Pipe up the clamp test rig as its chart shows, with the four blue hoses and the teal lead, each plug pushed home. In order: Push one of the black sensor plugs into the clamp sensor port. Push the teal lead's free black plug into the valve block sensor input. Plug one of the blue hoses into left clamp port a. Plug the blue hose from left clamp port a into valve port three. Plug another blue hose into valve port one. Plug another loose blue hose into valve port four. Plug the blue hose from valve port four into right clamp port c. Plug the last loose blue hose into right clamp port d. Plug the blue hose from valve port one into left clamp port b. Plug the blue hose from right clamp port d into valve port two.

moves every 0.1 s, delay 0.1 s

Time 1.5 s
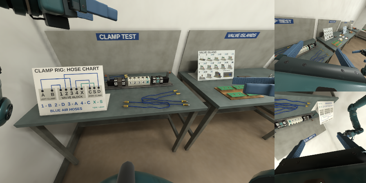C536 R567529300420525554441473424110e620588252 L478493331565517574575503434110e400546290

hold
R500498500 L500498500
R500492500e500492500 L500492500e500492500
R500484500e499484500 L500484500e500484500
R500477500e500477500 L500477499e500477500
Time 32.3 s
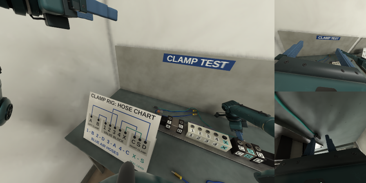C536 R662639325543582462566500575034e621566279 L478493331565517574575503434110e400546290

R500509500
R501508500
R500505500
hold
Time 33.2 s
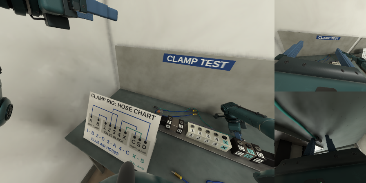C536 R662642325543582462566500575034e620567280 L478494331565517574575503434110e400546290

hold
hold
R500501500
hold
R500501500500499500466
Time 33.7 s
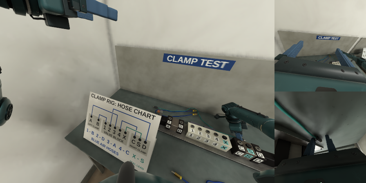C536 R663643325543582462566500575034e620567279 L478493331565517574575503434110e400546290

R499500499
R498500498500500500500
R498500497
R497500497
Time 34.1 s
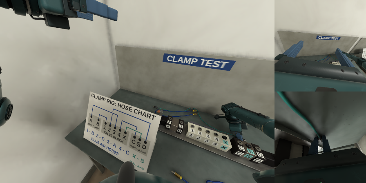C536 R662642324543582462566500575014e621567278 L478493331565517574575503434110e400546290

R497500497
R498500498
hold
hold
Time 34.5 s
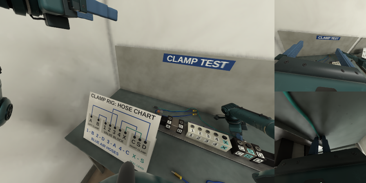C536 R661642323543582462566500575013e622566277 L478493331565517574575503434110e400546290

R500495500
R500487500
R500476500
R500468500
R500460500
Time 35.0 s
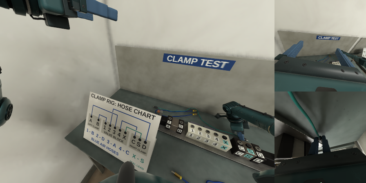C536 R661637323543582462566500575013e624564275 L478493331565517574575503434110e400546290

R500456500500501500500e510479491
R499457499501502499500e509480491
R499461498503504496500
R498469496508508491500
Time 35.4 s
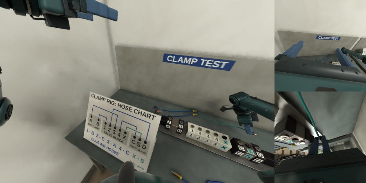C536 R661620323544582463566499575013e628556271 L478494331565517574575503434110e400546290

R496476495513512487500
R495484493518515484500
R495490492523517482500
R494493491527518482500
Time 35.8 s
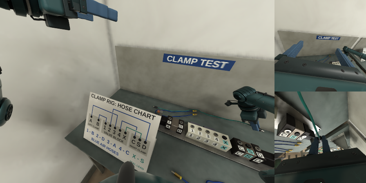C536 R660609321552580469575474561013e632551264 L478494331565517574575503434110e400546290

R493495491528518484500
R493497491530517487500
R493498491531516489500
R492499491532516492500
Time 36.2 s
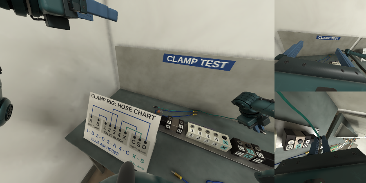C536 R657607317565575486576439523013e636546254 L478494331565517574575503434110e400546290

R492500491533515494500
R492500491534515496500
R491499491535514499500
R490499491536513502500e500485474
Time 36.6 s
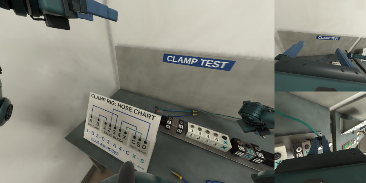C536 R654606313571570505569432475013e637539245 L478494331565517574575503434110e400546290

R491498492536512504500
R491498492536512507500
R491499492534511509500
R491502493529509510500
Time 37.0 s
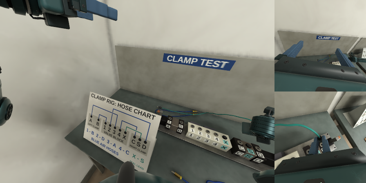C536 R650605310570566528564460434013e636532234 L478493331565517574575503434110e400546290

R492507494525508510500
R494515496517505508500
R497519497510503505500
R499514499
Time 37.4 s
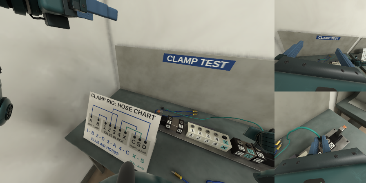C536 R647608307565562543558495419013e636529229 L478493331565517574575503433110e400546290

R500506500502500501500
hold
hold
hold
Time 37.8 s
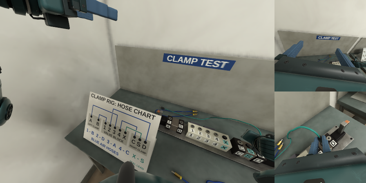C536 R646612307564562545558500418013e636530230 L478493331565517574575503434110e400546290

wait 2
R500504500
R501509500
R501513501
R500514501
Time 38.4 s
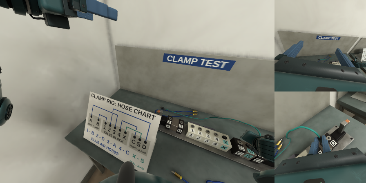C536 R647613307564562545558500418013e636531231 L478493331565517574575503434110e400546290

R500512500
R500510500
R500506500
hold
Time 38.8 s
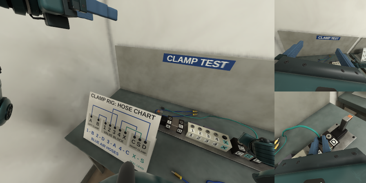C536 R647618307564562545557500418013e637533234 L478493331565517574575503434110e400546290

R500503500500500500500
hold
hold
hold
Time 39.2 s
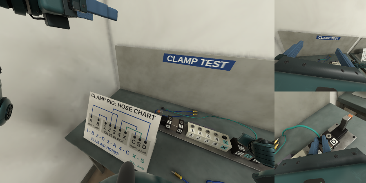C536 R647619307565561545557500418013e637533234 L478493331565517574575503434110e400546290

R500505500
R500508500
R500511501
R500513501
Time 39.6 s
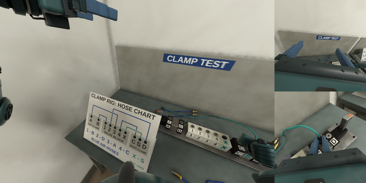C536 R647619307565560546557500418013e637534235 L478493331565517574575503434110e400546290

R500513501499500501500
hold
R499510501500500501500
R499509501500499501500
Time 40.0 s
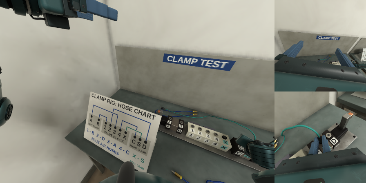C536 R647621308567559546557500418013e637535237 L478493331565517574575503434110e401546290

R500506501499499502500
R500502501
R500500501498499504500
R500499501498500503500
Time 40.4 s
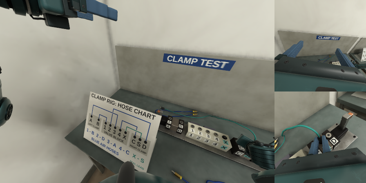C536 R647620307567559546557500418013e637535236 L478493331565517574575503434110e400546290

hold
R499498501
hold
hold
R500499501500500500511
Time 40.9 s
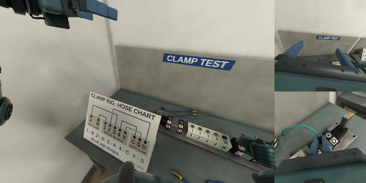C536 R646620307565561545557500418013e637534235 L478493331565517574575503434110e400546290

R500500501
hold
R499501498
R497498497
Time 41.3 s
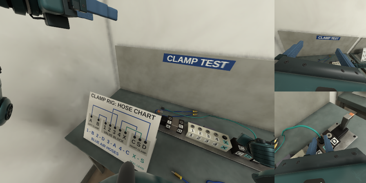C536 R647620308565561545557500418024e637534235 L478493331565517574575503434110e400546290

R494494496
R490486493
R486479491501500501500
R482473493502500502500
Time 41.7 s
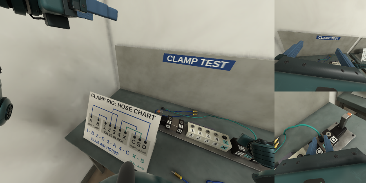C536 R644617306565561545557500418024e636533233 L478493331565517574575503434110e400546290

R478470500505500504500
R472475513511501510500e498500487
R467483528517501516500
R463493541520502523500
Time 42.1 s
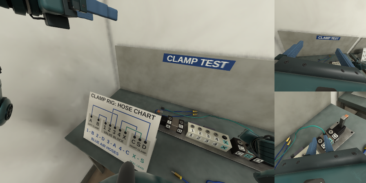C536 R635606306561562550556511418024e635529227 L478493331565517574575503434110e400546290

R459499550521502528500
R456501555520503532500
R456501553517503534500
R455501553513503535500
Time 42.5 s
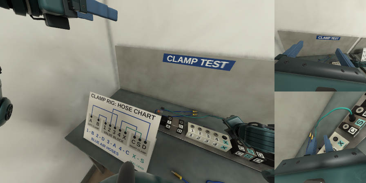C536 R618604325538565566541553425024e637536234 L478494331565517574575503434110e400546290

R454501553510503537500
R454502553505504538500
R455502552501504538500
R456502550497504536500
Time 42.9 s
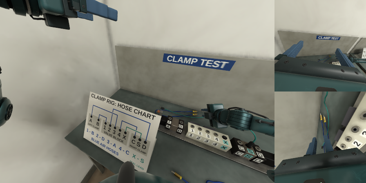C536 R599604347507567574502574433024e637543248 L478494331565517574575503434110e400546290

R456504548494505536500
R459513544489505535500
R463523540486505533500e480513546
R468535535483506531500e475521545
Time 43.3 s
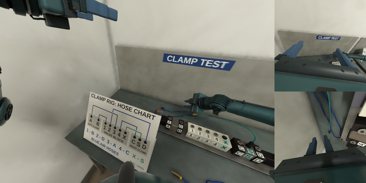C536 R580607366476569568462558428024e631549267 L478494331565517574575503434110e400546290

R472543530480506528500e471531539
R475549523478506524500
R479544519480505520500
R487528511487503512500
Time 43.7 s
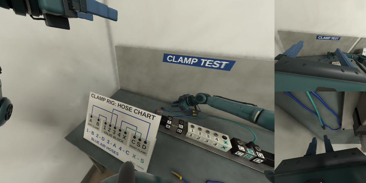C536 R568622380452571552440516422024e619561284 L478494331565517574575503434110e400546290

R495511503
hold
hold
R501501500500500500500
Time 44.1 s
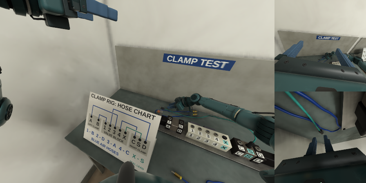C536 R564629382445571545437500423024e613567289 L478494331565517574575503434110e400546290

hold
R496503503500500500509
R488507508
R481512513
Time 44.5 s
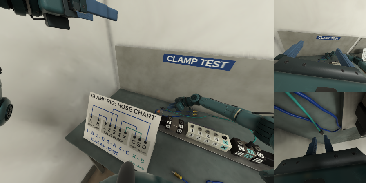C536 R564630383445571545437500423027e612567289 L478494331565517574575503434110e400546290

R476515517
R479516515
R487516508
R497514504
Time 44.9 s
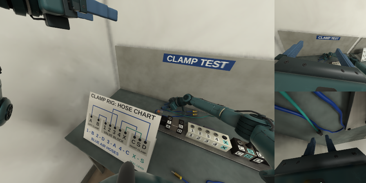C536 R555636389445571544437499422033e603571296 L478494331565517574575503434110e400546290

R502509504
R505504506
R506504507
R506506506
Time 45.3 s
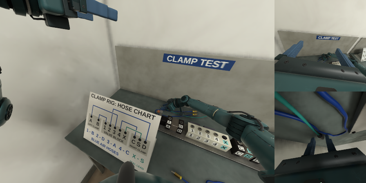C536 R555639391445570545437500423033e598574297 L478494331565517574575503434110e400546290

R504509504
R504511501
R503511500
hold
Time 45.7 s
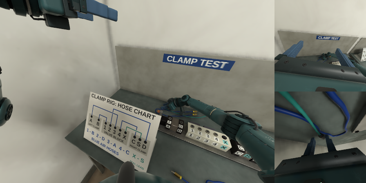C536 R556640393444569545437499423034e596575299 L478493331565517574575503434110e400546291

hold
R503510500
R503508500
R503506500
R504504500
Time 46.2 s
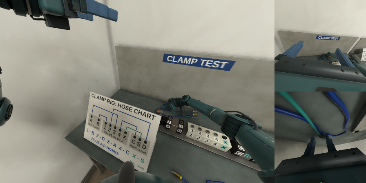C536 R556640393443569545437498423034e596575299 L478494331565517574575503434110e400546290

R504502499
R505501499
R504502498
R504503498
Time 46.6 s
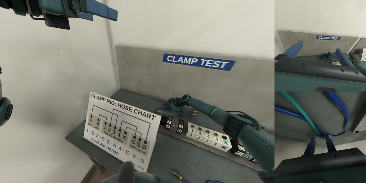C536 R557639392445570545437499423033e597574298 L478494331565517574575503434110e400546290

hold
hold
hold
R502502498
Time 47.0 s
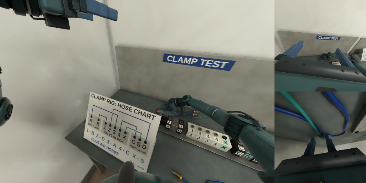C536 R557639392445570545437500423033e597574298 L478493331565517574575503434110e400546290

R503501497
R504501497
R504502497
hold
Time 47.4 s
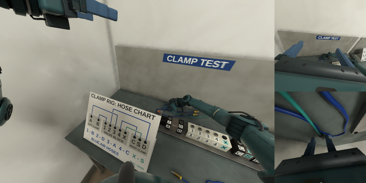C536 R558639391445570545437500423033e599574297 L478494331565517574575503434110e400546290

hold
hold
R502501499
R503500498
R503501497
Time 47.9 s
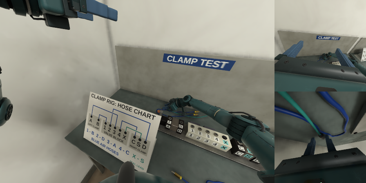C536 R559639391445570545437500423033e599574297 L478494331565517574575503434110e400546290

R502502498
hold
hold
hold
R500501499500500500467
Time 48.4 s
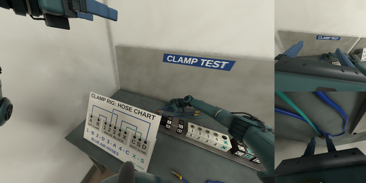C536 R559639390445570545436500423033e600574296 L478494331565517574575503434110e400546290

R499501498
R499501498500500499500
R499501498
R499501498
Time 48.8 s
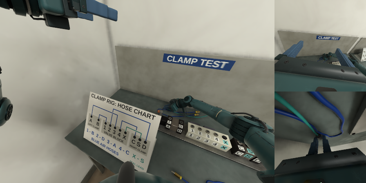C536 R559639389445570545437500423014e601574295 L478494331565517574575503434110e400546290

R499501498
hold
hold
hold
